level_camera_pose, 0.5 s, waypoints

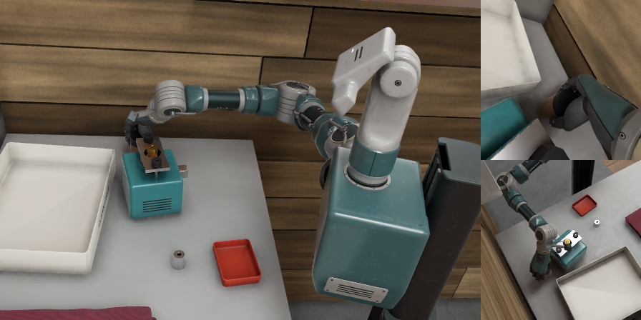R -180 887 1224, 0 100 0, -71 0 70, 51, tips 15 12 125, 21 77 125, 4 78 125, -12 71 122, -28 73 109. Base. Camera 953, 6 59 80, 99 -11 0
R455722556500600500429500570051t500500500i500500500m500500500r500500500l500500500 B500500500

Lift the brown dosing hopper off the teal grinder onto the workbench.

R455722556500600500429500570037t500501500i500500501m500500501
